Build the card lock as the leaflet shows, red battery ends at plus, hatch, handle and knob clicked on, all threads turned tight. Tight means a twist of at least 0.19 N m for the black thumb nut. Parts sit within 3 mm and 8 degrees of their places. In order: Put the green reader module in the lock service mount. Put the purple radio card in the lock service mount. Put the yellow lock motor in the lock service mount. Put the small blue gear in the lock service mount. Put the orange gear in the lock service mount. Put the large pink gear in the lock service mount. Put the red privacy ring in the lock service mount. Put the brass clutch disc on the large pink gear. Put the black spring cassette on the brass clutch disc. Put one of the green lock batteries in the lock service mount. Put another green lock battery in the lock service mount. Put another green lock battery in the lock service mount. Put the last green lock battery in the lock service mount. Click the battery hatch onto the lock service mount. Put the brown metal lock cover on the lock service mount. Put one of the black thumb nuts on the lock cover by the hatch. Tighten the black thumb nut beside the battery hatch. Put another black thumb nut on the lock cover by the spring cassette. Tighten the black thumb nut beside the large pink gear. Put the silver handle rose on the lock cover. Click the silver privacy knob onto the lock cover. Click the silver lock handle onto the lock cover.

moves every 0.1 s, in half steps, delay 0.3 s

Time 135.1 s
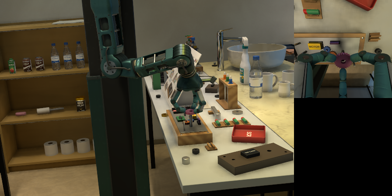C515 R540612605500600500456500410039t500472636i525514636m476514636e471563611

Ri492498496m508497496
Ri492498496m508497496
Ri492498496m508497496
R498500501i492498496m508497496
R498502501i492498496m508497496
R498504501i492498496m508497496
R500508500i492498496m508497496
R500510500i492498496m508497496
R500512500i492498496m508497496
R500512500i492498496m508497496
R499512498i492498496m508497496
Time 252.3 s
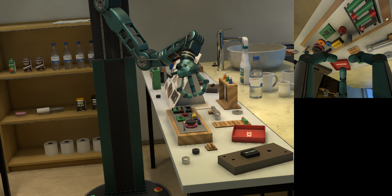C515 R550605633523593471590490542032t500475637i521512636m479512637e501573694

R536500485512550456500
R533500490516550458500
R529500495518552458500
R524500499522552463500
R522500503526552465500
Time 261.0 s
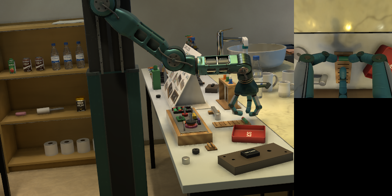C515 R601630635500600500456500410032t500475637i521512636m479512637e528563627

hold
hold
hold
Rt500506500i496498500m505497500
hold
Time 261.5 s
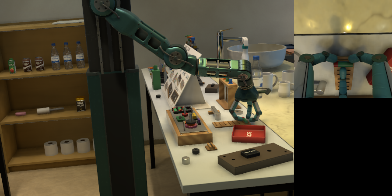C515 R601635635500600500455500411032t500475637i521512636m479512637e529561627

Rt500505500i496498500
Rt500504500i496498500m505497500
Rt500503500i496498500m500500499
Rt500504499i496498500
Rt500504499i496498500
Rt500504500i496498500
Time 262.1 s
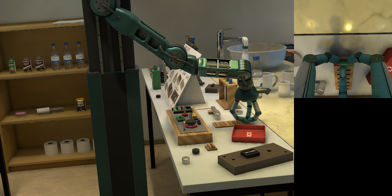C515 R601635635500600500455500411020t500482637i517510636m483510637e529561627

Rt500504500i496498500
Rt500499500i496497500
Ri495497500
hold
Rt500502499i498499498m503499499
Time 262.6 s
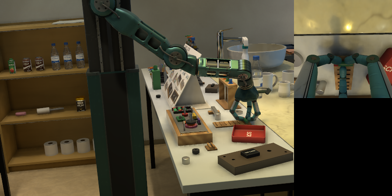C515 R601635635500600500455500411014t500488637i511506637m482510636e529561627

Rt500505498i496498495m505497497
Rt500506497i494496494m508496496
Ri494496494
hold
Rm508495495
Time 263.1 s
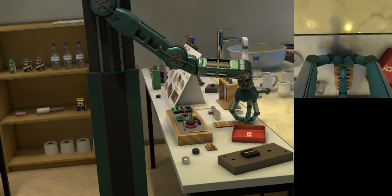C515 R601635635500600500455500411012t500488635i509505637m481511636e529561627

Ri495497496
hold
hold
R500476500
R499454498500498500500
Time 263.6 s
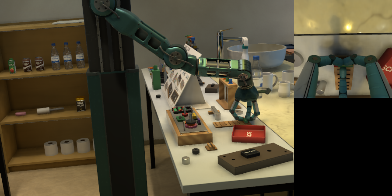C515 R601635635500600500455500411009t500492633i507504635m481511637e529561627

R490442487500486500500
R479444473501468502500
R471458462501450502500
R466476453500440500500
R462488451500436500500
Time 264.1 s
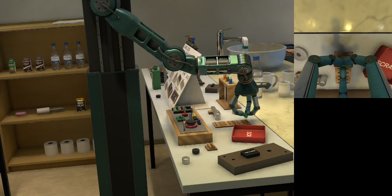C515 R600628635500600500458500409009t500492633i507504635m481511637e528563626

R463488448500434500500
R476490445496436495500
R492490440493440488500
R514494436487444477500
R530496434483446471500
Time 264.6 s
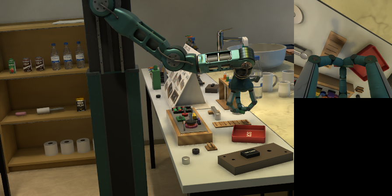C515 R592621623501600500508500400009t500492633i507504635m481511637e528561620

R535496433478446469500
R530494434475446471500
R521492439472446476500
R516490442470444480500
R509490443469444486500
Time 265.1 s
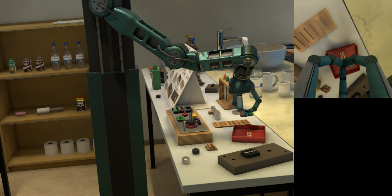C515 R596619606522597493554482418009t500492633i507504635m481511637e529558615

R503492445468444492500
R493490448468442497500
R487490450468442502500
R478488451468444507500
R471488452469444512500
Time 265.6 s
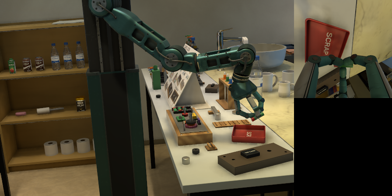C515 R600617591542589485580455460009t500492633i507504635m481511637e527560613

R462486454471444517500
R455486454473446523500
R444486457473446528500
R433486458477448533500
R421484462482450536500
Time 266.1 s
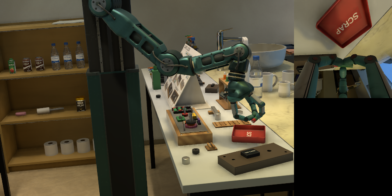C515 R593614578544588484590459516009t500492633i507504635m481511637e522565613

R409482466486450538500
R399484474495450539500
R394486480502450539500
R401488490508454534500
R414494496512460526500
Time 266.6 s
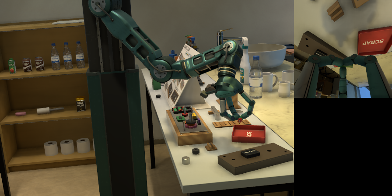C515 R575610568525596484578490561009t500492633i507504635m481511637e516571612

R434496500512470519500
R456498501510478513500
R474500499506484508500
R486500498505488504500
hold
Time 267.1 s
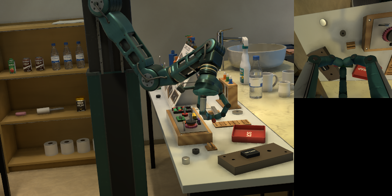C515 R551607566504600496552502586009t500492633i507504635m481511637e505578612

hold
hold
B497500500
B490500500
B480500500
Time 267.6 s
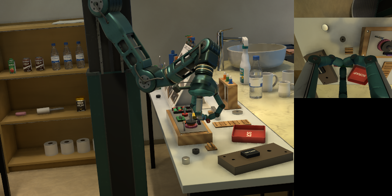C515 R547607566500600500544500590009t500492633i507504635m481511637e503579611

B469500500
B458500499
B449500499
B441500499
B435500500
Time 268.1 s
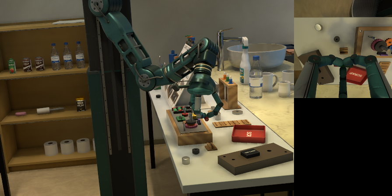C515 R546608574500600500544500590009t500492633i507504635m481511637e503578619

B431500500
B429500499
B429500499
B430500499
B433500499
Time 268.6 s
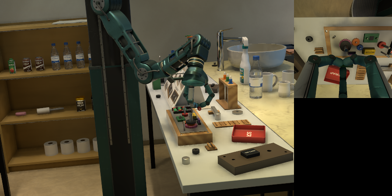C515 R544607606500600500544500590009t500492633i507504635m481511637e501579649

B438500499
B445500500
B453500500
B462500500
B472500500
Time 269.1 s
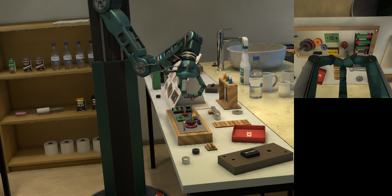C515 R542607641500600499544500590009t500492633i507504635m481511637e498579684

B483500500
hold
hold
hold
hold
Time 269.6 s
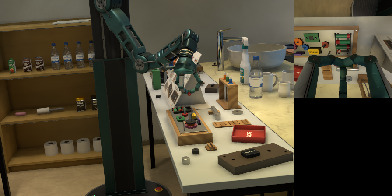C515 R541607657500600499544500590009t500492633i507504635m481511637e497579702

hold
hold
hold
hold
R500518500
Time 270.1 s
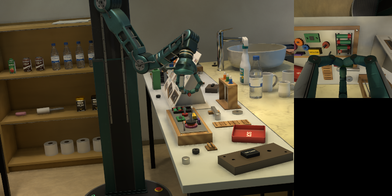C515 R541607656500600500544500590009t500492633i507504635m481511637e497579702

R501536502
R501548504501498502500
R502550503
R501544502
R500532500
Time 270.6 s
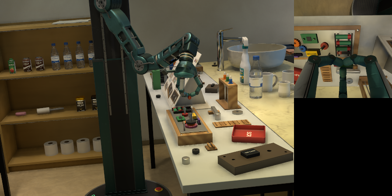C515 R541612656500600500544500590009t500492633i507504635m481511637e496579702

R500520500
R501512502499498498500
hold
hold
hold
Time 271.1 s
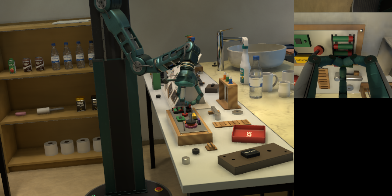C515 R541621656500600500544500590009t500492633i507504635m481511637e494581704

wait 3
R500500500
hold
hold
R499500498498500501500
R499502498496500501500
R499504498492498499500
R499506498490496500500
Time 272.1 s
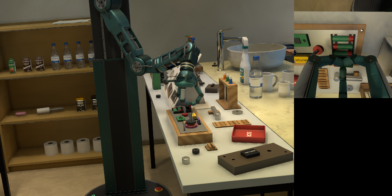C515 R542621656500600500543500590009t500492633i507504635m481511637e494581704

R498508501493498500500
R498510501
R500510500
R499508498
R500506500
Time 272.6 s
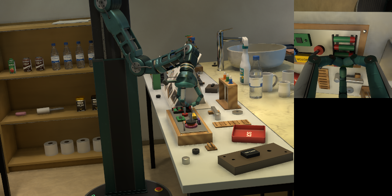C515 R541623656500600494542506591009t500492633i507504635m481511637e493582706

hold
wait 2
Rt500499500i497498497m507496495
Rt500493502i503502500m504498497
Rt500487504i511506502m500500499
Rt500486503i513508502m498501500
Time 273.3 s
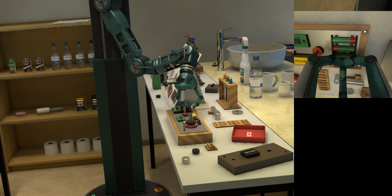C515 R541624656500600494542506591009t500492633i507504635m481511637e492582706

R497502500t500490502i513508503
Rt500493501i511506503
Rt500495501i509505503
Ri508505503
Ri507504504
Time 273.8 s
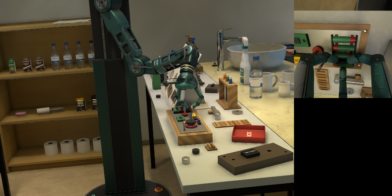C515 R542624656500600493542506591027t500477636i518510634m480512636e492582706

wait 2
R503492500504500499500t500503499i502501502m502499499
R508482501510500500500t500505498i498499500m505497497
R513482500510500500500t500507497i493496497m507496496
R512492503
Rt500499502i500500502m499500503
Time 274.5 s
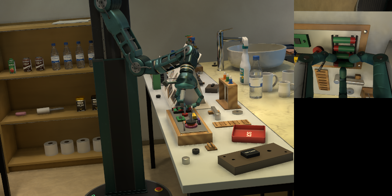C515 R541623656500600495542505591034t500474637i523513636m479512636e493582706

R502502503502500499500t500501503i499499503m501499504
R500508500t500502502i498499503m502499503
R500514500t500504500m504498500
R500516500t500505500i496497500m505497500
R500520500i495497500m505497500
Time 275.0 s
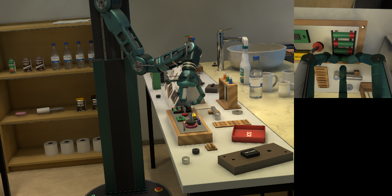C515 R544621656500600500542500591023t500479636i518511636m484509636e495580704

R501520502t500503501m504497500
R503522500t500503501i496498501m501500500
R503522500i496498501
Rt500503501
Rt500502502
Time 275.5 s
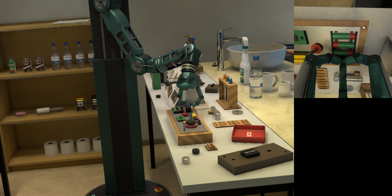C515 R543623656501600499542500591011t500485635i513507636m489507637e495580704

Rt500502502
R504520502t500502502
R504522502t500502502i497498501
R506526501t500502502i501500501
R506528501t500502502
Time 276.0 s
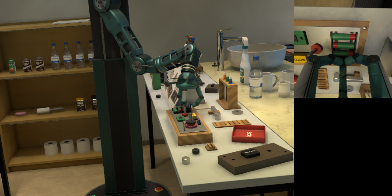C515 R543623656501600499542500591007t500491635i512507635m489507636e495581704

R503524500t500497502i501500501m501500499
Rt500498502i498499501m504498498
Rt500499502i497498501m505497497
hold
hold
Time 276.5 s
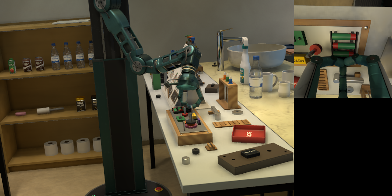C515 R543625656501600499542500591003t500495633i510506633m489506637e494581704

R501488502t500496505i500500504m502499500
R502454499501500504500t500481514i512507512m489506509
R502418496501502504500t500465517i529517517m472516515
R502402493498508501500t500462513i531518514m468519514
R504416469490526493500t500474506i523514508m476514507
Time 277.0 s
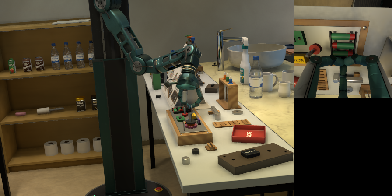C515 R543623657500600500542500591004t500492636i510506636m490506637e495581704

R510442444482542486500
R514468423480554480500
R515484418480558477500t500497500
R512492417482558473500
R510492421484556469500
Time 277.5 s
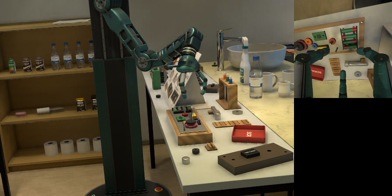C515 R545604648505599491560504580083t500451652i544525653m456525652e501576699

R507494427486554465500
R509496433489554463500
R511498439494552459500
R511498446498552458500
R510498454501552459500
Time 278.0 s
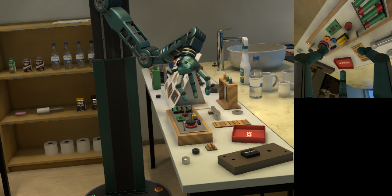C515 R548601628521593471591492541086t500448653i544526653m455526652e504570690

R512498463503550458500
R513498470506550458500
R511498474510550457500
R509496478514550459500
R507496482515550461500
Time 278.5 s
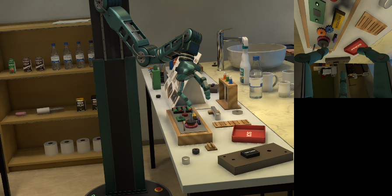C515 R552601615537583457591458498086t500448653i544526653m455526652e502567683

R506496488519550463500
R504498492522550463500
R502498496524550466500
R498498501526550468500
R495498504530552470500
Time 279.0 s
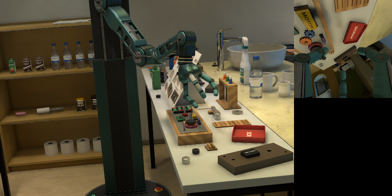C515 R554600610543575449561434455086t500448653i544526653m455526652e499566679

R492500506534550472500
R489498509535550473500
R484498512536550478500
R479498516538548481500
R475498517539548482500
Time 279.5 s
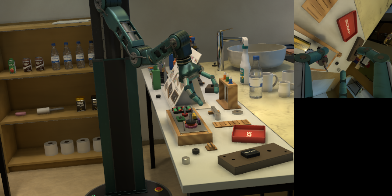C515 R553599611540576449514440421086t500448653i544526653m455526652e495566676

R469498519542548486500
R463496521543550487500
R456496521543550490500
R449496522541550494500
R439498522540552500500
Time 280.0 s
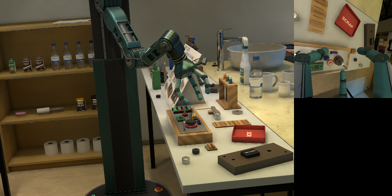C515 R547599616533586461469471410086t500448653i544526653m455526652e490568675

R431500522538554504500
R426500522535556506500
R421502522532556508500
R419504522530558513500
R420508524527560515500
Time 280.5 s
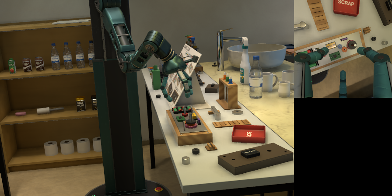C515 R532598622522595480429502429086t500448653i544526653m455526652e482571675

R424508523522560519500
R432508519519560518500
R447504510513562513500
R463502501508562507500
R476500495502552503500
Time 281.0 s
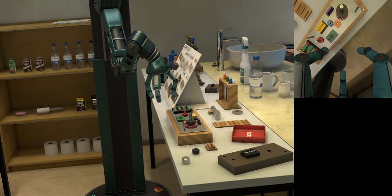C515 R511600628504600496403503475086t500448653i544526653m455526652e474577679

R485500494501540502500
R491498494500528503500
R496498495498516501500
R499500498500508500500
R500500500500502500500
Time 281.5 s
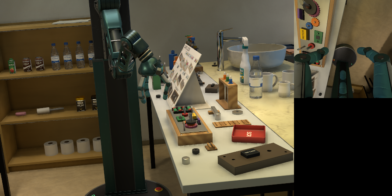C515 R503600628499600501402499521086t500448653i544526653m455526652e471580684

hold
hold
R500496500
R500486500e500486500
R500472500e498470501
